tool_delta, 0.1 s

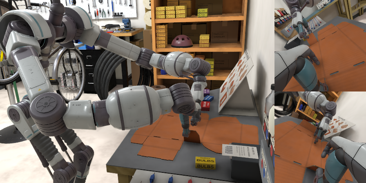R 194 528 1018, 10 98 16, 51 -19 84, 24, tips 24 27 133, 25 88 135, 9 55 93. L 256 569 1243, 0 100 0, 21 0 98, 48, tips 21 -12 153, 21 -107 155, 9 -54 91. Base. Camera 591, -2 32 95, 100 6 0

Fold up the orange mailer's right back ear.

R502526501500500500499t500500500i500500500m500499500 L500502515500500500508t500505500i500496500m500500500 B500500500
